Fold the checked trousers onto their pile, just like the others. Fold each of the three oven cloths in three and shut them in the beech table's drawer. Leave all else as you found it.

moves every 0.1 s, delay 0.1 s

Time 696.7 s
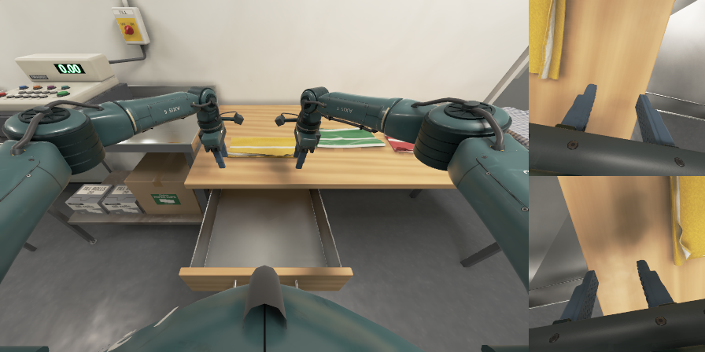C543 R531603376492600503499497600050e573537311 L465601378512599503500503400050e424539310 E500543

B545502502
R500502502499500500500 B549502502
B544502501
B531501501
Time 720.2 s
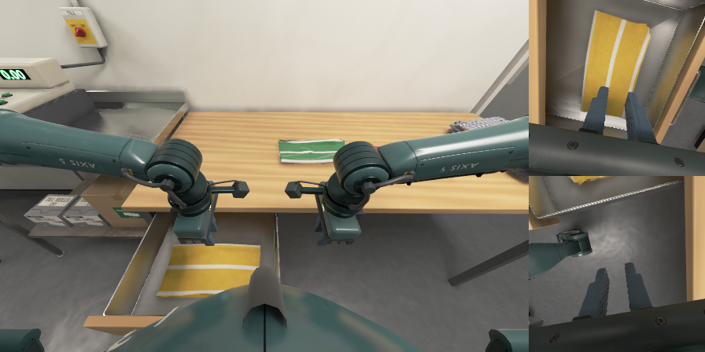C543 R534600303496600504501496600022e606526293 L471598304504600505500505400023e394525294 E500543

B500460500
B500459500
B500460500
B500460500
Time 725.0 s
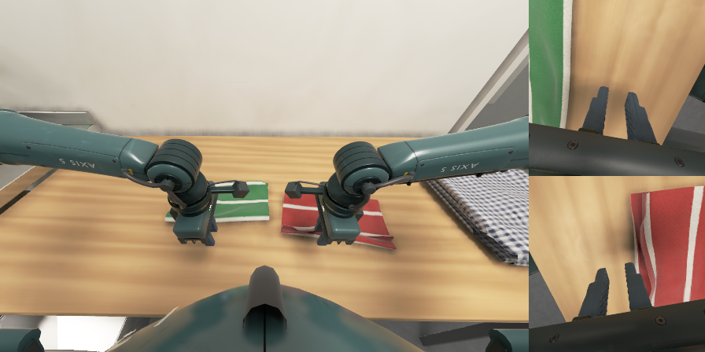C543 R534600303496600504501496600022e608526293 L471598304504600505500505400023e397525294 E500543

R488499519499500501500 L487500518
R481499528498500501500 L481500528498500500500
R478499534498500502500 L477500534497500500500
R477500538497500502500 L476500538497501500500
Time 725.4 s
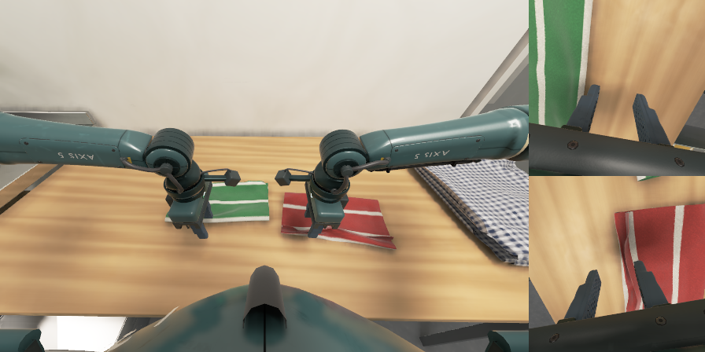C543 R528599312496600502501498600043e603526296 L465598313504600503500503400044e393526292 E500543

R476499538498500502500 L475500538497501500500
R475499537498500502500 L476500538498500500500
R475499538498500502500 L476500538498500500500e501501501
R476501537497500502500 L477501537498500500500e504501504
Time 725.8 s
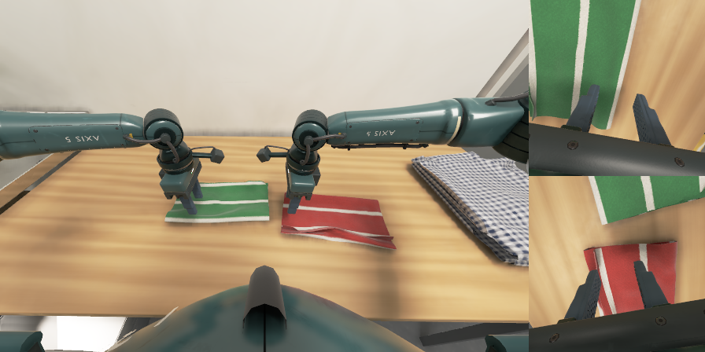C543 R518599328493600498501502600043e592528304 L454598329504600498499498400044e390529290 E500543

R476502537497500502500 L477501538498500500500e506502506
R475505537498500502500 L478505538497500500500
R475507536498500502500 L478508538497500500500
R475511536497500502500 L478511538497500500500
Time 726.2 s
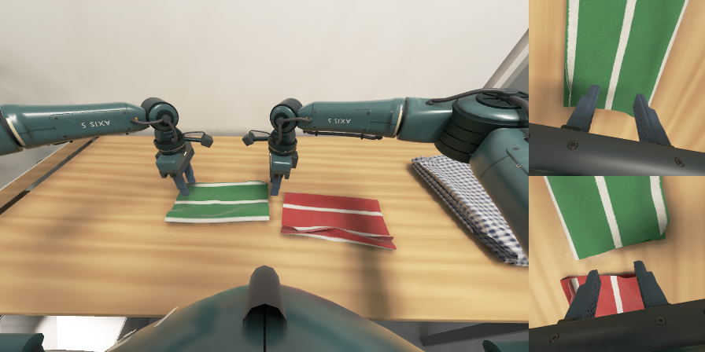C543 R507601344490599494501506600043e578532309 L444599345504600494499494400044e393530292 E500543

R477512535498500502500 L480512536498500500500
R481511528499501502500 L484511529498500500500
R487508519499501501500 L489508521
R494504510 L494504510
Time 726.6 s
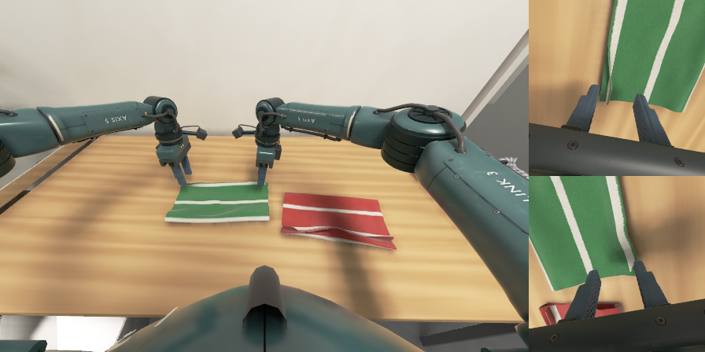C543 R498605357488599490501510600043e561539312 L436604359504599490499490401044e400535298 E500543

hold
hold
hold
R500510501500500499500 L500509499499500500500
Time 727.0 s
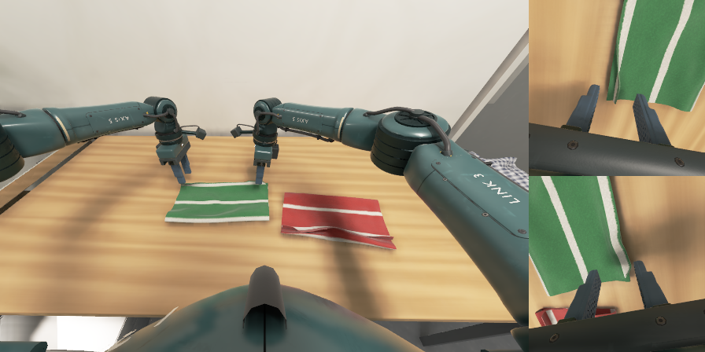C543 R497606359488599490501510599043e557541312 L435604360504599490499490401044e401536300 E500543

R500519501499500499500 L499518497
R500523500499500499500 L499523496499500500500
R501520500499500499500 L499521496499500500500
R501513500 L500512498
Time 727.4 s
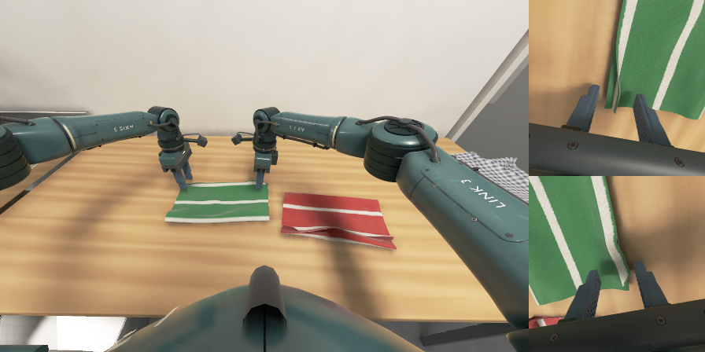C543 R497613359489599489501511599043e555544312 L435612359504599488499488401044e402538300 E500543

L500504499
hold
L500500500
hold
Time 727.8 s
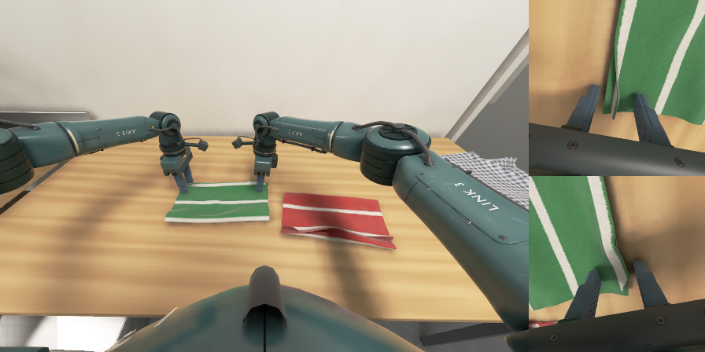C543 R498615359489599489501512599043e554546312 L435614359504599488499488401044e402540300 E500543

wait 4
R500500499
R500501499 L500501500
R500503499 L500503500
L500504500
R500503500 L500503500
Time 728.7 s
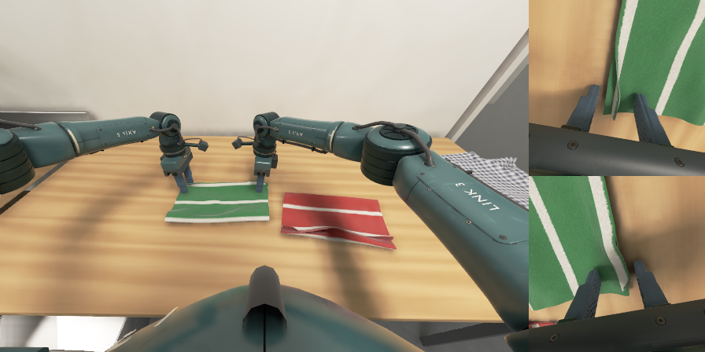C543 R498616359489599489501512599043e554546312 L435614359504599488499488401044e402540300 E500543

R500503500 L500503500
hold
hold
R500503499499500499497 L500504499499500500497
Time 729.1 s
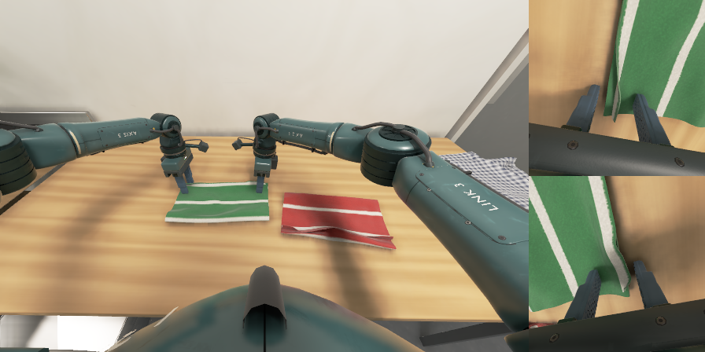C543 R497616359489599489501511599043e554546312 L435615359504599489499489401043e402541300 E500543

R500503498
R500503497499499500495 L500503497499500500496
R499503496 L500503496
R499503496499500500496 L500503495499500500496
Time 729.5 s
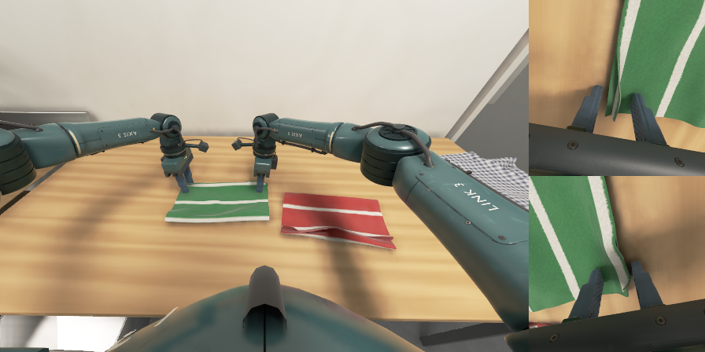C543 R498616359490599489501511599036e554546312 L435615359504599489499489401037e402541300 E500543

R499502495 L500503495
R500502495499500500496 L500503495498500500496
R500502496 L500503495
R500502496499500500496 L500503495499500499495
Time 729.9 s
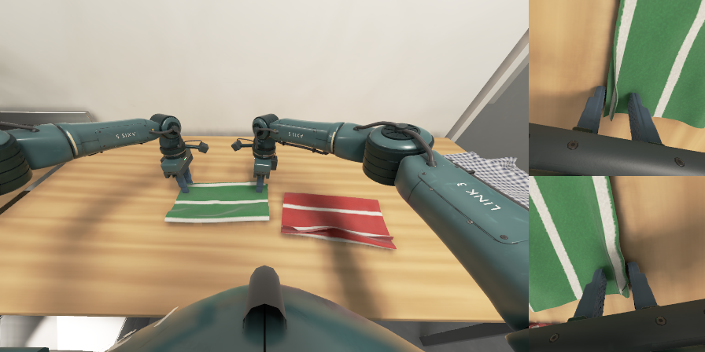C543 R497616358490599489501511599029e555546312 L435615358503599489499489401030e401540299 E500543

L500503495
R500502497499500500497 L499503495498500500496
R500502496
R500502497499500500496 L500503496499500500496
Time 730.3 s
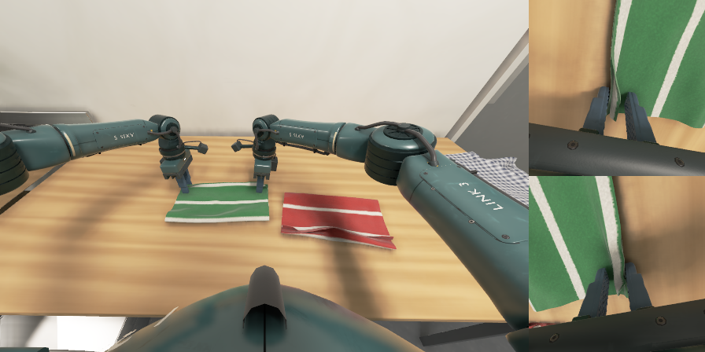C543 R497616357490599489501511599022e556546312 L435615357504599489499489401022e400540299 E500543

R499502497 L500503495
R499502496500500500491 L500503495499500500491
R500502495500500500491 L499503495499500500491
R501502497500500500494 L499503496499500500495
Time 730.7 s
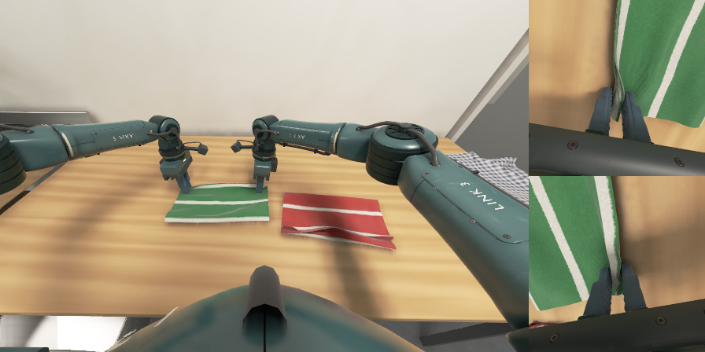C543 R497616355490599489501511599012e556546312 L435615356504599489499489401010e399540298 E500543

R500502499500500500494 L499503497499500500495
hold
hold
hold
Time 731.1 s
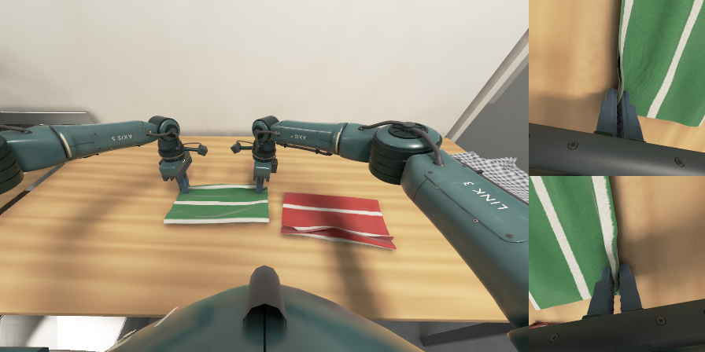C543 R497616355490599489501511599009e557546312 L435615355503599488499488401004e399540298 E500543

hold
R500495497499500500500 L499495497499500500490
R500487493498500500500 L499487494
R500477489498500500500 L499477491499499499500
R501471486498500500500 L501471488
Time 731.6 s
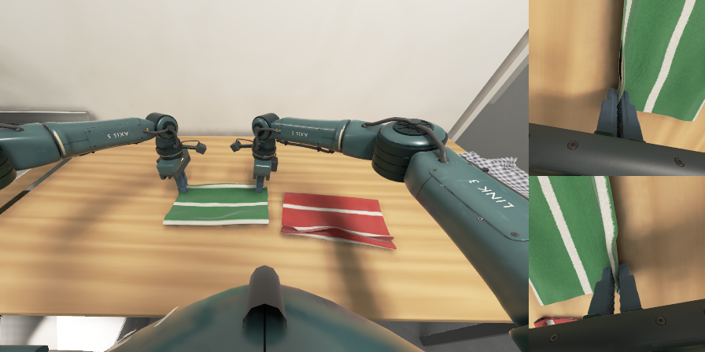C543 R497613352490599487501513599008e558544312 L435612353504599487499487401003e398539297 E500543

R503470484 L502470484
R505471482501500499500 L504471481501500501500
R506473480502500499500 L505473480
R506473478503500500500 L506473478502500500500
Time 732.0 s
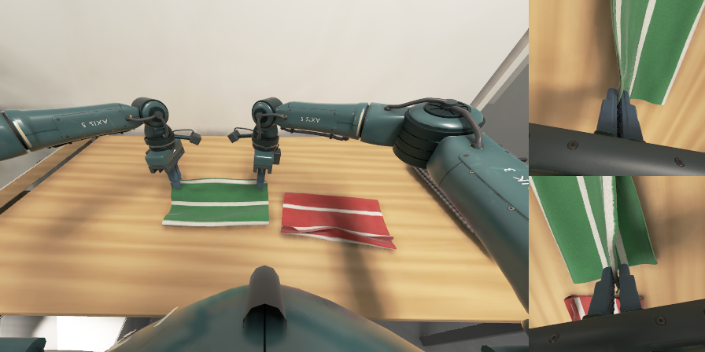C543 R499600345491599487501513599008e565537312 L436599346504599488500488401003e393533292 E500543

R507475479503500500500 L507475479503500499500
R509475480503500499500 L508475479504500500500
R512475481504500499500 L512475481505500500500
R516475483506500499500 L516475483506500500500e495487491
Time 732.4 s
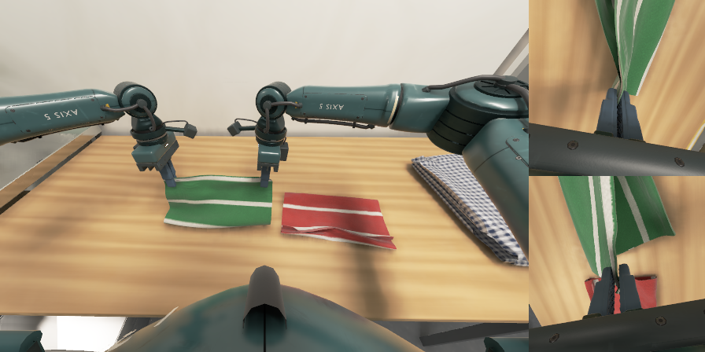C543 R502589336491599492501508600008e574529310 L439588337504600493500493400003e387529286 E500543

R520476484507500499500 L520477484506500500500e498486494
R523479485507500499500 L523479484506500500500
R525483486506500499500 L524484486506500500500
R526487487505500498500 L525487487506500500500
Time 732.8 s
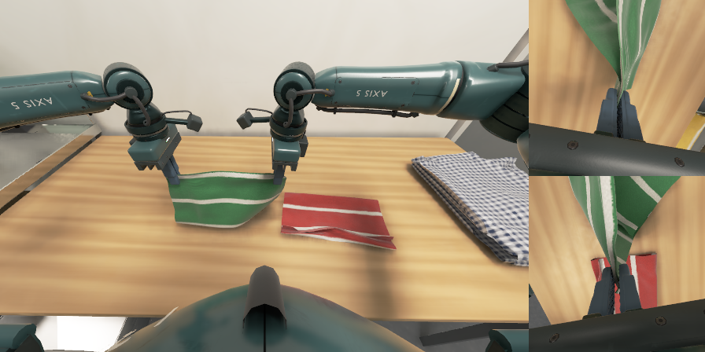C543 R511580329492600503501497600008e585521305 L448578330504600503500503400003e386523284 E500543

R527490488505500498500e524490485 L527490488505500500500
R529492489504500498500e526491483 L529492489505501500500
R532494490504500498500 L531494490505501500500
R533495491504500498500 L532495491505500500500
